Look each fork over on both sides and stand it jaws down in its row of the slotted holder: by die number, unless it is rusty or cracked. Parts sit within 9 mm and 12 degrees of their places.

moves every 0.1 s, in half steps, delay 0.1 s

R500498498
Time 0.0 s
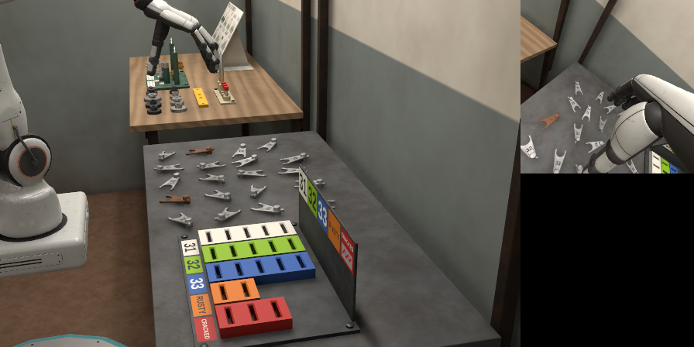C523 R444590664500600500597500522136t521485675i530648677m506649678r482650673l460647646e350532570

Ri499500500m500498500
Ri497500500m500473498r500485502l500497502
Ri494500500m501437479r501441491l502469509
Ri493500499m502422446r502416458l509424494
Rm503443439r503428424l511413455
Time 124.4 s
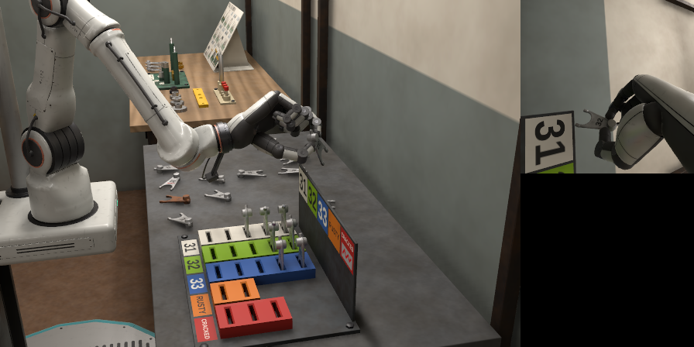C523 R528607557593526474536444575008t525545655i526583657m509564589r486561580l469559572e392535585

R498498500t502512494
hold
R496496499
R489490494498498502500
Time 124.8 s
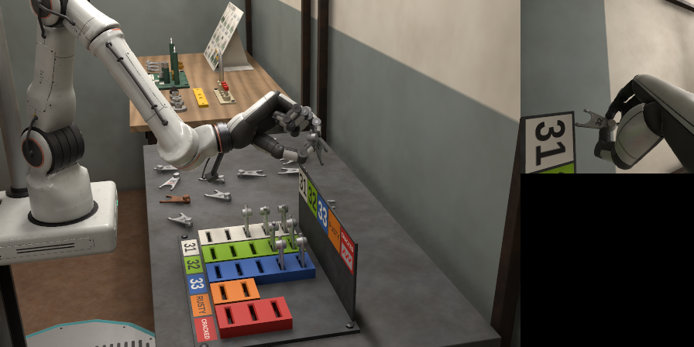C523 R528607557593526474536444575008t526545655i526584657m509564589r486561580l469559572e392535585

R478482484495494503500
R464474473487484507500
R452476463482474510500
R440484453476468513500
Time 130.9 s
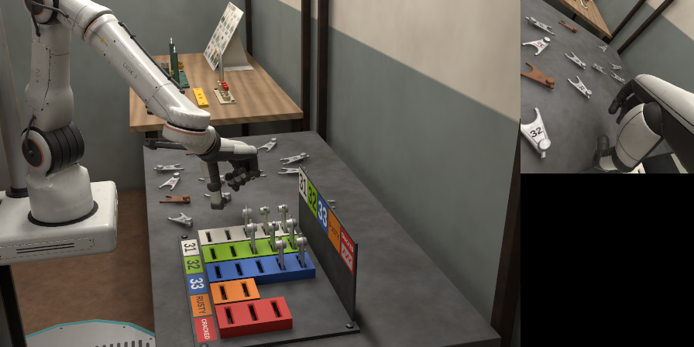C523 R478651582511599510542486590029t523531656i523602657m509562605r486557593l470555584e388534587

R500524582520526547500
R499518578517526544500
R498514572514524540500
R495514554510518531500
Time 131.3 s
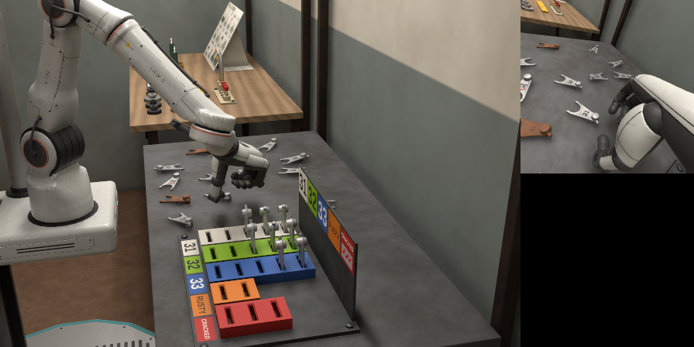C523 R476656600479595523562495578029t523531656i523602657m509562605r486557593l470555584e396535587

R495514534505512517500
R497508517
R499502506502502500500
hold
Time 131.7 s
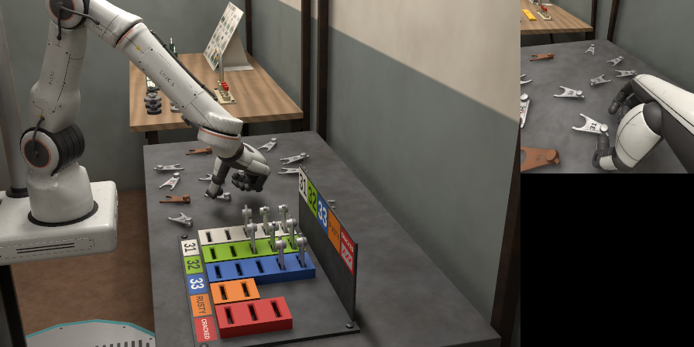C523 R475658607469591528568500573029t523531656i523602657m509562605r486557593l470555584e399536588

hold
hold
hold
hold
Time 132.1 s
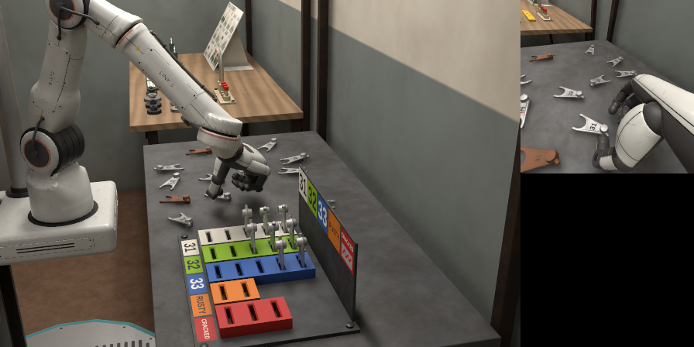C523 R475658607470591529568500573029t523531656i523602657m509562605r486557593l470555584e399537588

hold
R494508501t500501499i500498499
R491516504502502500500t501505498i501495499
R489526506t501505499
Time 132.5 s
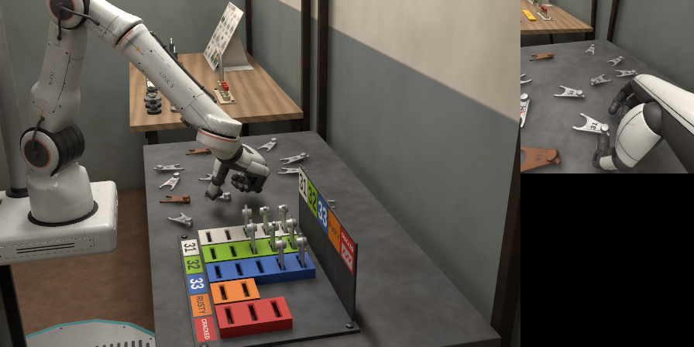C523 R474659607470591529568500573028t523532656i523601657m509562605r486557593l470555584e399537588

R489530508i501495500
R489526508t500505500i500495500
R493518505500500500500t500504500i500495500
Ri500495500
